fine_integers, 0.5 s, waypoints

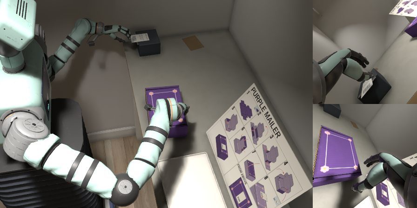R 534 -78 983, -1 9 -100, 76 64 5, 70, tips 12 -2 104, 18 80 105, 3 80 106. L 413 458 976, 67 -10 -73, -71 20 -68, 24, tips 13 -21 105, 20 -58 105, 5 -57 105. Base. Camera 305 -824 1956, 13 65 -75, 98 -20 0
53434,-7772,98338,-13022,-28015,-1220,7002,1220,-225,10400,1753,8043,10546,348,8030,10558,41272,45779,97625,-15615,19919,-7164,2381,1274,-2116,10453,1980,-5786,10511,530,-5729,10538,0,0,0

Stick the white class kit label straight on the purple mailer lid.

53428,-7763,98336,-13024,-28014,-1223,7041,1223,-247,10396,1742,8070,10519,351,8049,10558,40524,51244,95622,-17239,16490,-7014,2408,1276,-2082,10459,2003,-5831,10542,528,-5749,10545,13,-5,-1
